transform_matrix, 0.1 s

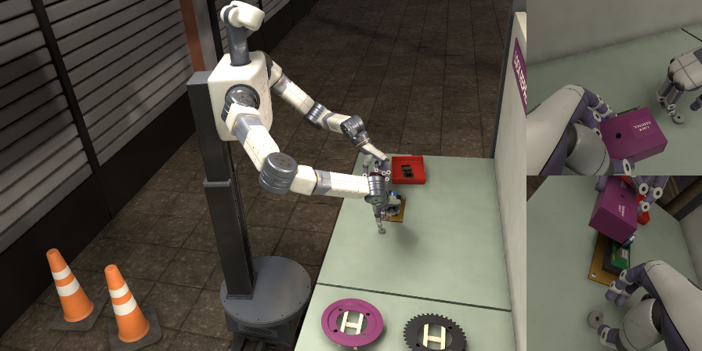R 544 -319 53, -1 0 -100, 43 90 0, 32, tips 15 23 124, 24 70 125, 6 71 125, -10 40 66, -21 39 59. L 531 -161 117, -10 -49 -86, -98 19 0, 33, tips 15 -13 124, 15 -80 125, 6 -43 64, -10 -41 57, -22 -41 52. Base. Camera 462 -1702 1101, -19 84 -51, 98 15 -13
right matrix: -0.902 0.431 -0.005 0.544 0.431 0.902 0.000 -0.319 0.005 -0.002 -1.000 0.053; gripper: 0.032; thumb: 0.015 0.023 0.124; index: 0.024 0.070 0.125; middle: 0.006 0.071 0.125; ring: -0.010 0.040 0.066; little: -0.021 0.039 0.059
left matrix: -0.158 -0.983 -0.097 0.531 -0.850 0.185 -0.492 -0.161 0.502 0.005 -0.865 0.117; gripper: 0.033; thumb: 0.015 -0.013 0.124; index: 0.015 -0.080 0.125; middle: 0.006 -0.043 0.064; ring: -0.010 -0.041 0.057; little: -0.022 -0.041 0.052
base: 0.000 0.000 0.000

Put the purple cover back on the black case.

right matrix: -0.902 0.431 -0.005 0.543 0.431 0.902 0.001 -0.318 0.005 -0.002 -1.000 0.053; gripper: 0.033; ring: -0.010 0.041 0.066
left matrix: -0.161 -0.982 -0.099 0.567 -0.850 0.189 -0.491 -0.175 0.501 0.005 -0.866 0.129; gripper: 0.019; thumb: 0.016 -0.030 0.122; index: 0.017 -0.062 0.123; middle: 0.006 -0.044 0.063; ring: -0.010 -0.042 0.057; little: -0.021 -0.041 0.051
